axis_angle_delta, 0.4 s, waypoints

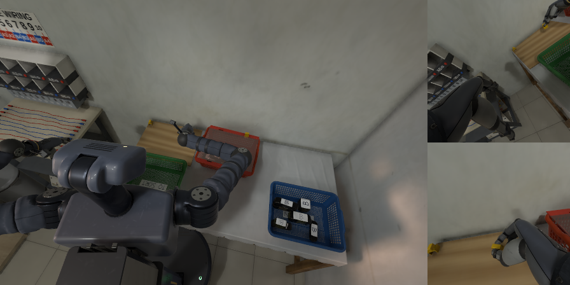R 640 -73 834, 41 54 -73, 79 -61 -2, 1, tips 15 35 124, 16 58 126, 7 45 63, -10 42 56, -22 41 51. L 360 411 992, 0 0 -100, -98 20 0, 96, tips 15 12 123, 21 -106 124, 4 -106 125, -13 -107 122, -28 -104 102. Base. Camera -150 -250 1780, 60 -2 -80, -1 -100 2

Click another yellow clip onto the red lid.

right position: 0.1 0.4 -4.0; rotation: 0.79 -0.62 -0.04 2.2; gripper: 0.0; thumb: 0.1 1.5 -0.5; index: 0.3 -1.7 -0.7; middle: 0.0 0.0 0.0; ring: 0.0 0.0 0.0; little: 0.1 -0.1 0.1
left position: 0.0 0.0 0.0
base: 0.0 0.0 0.0
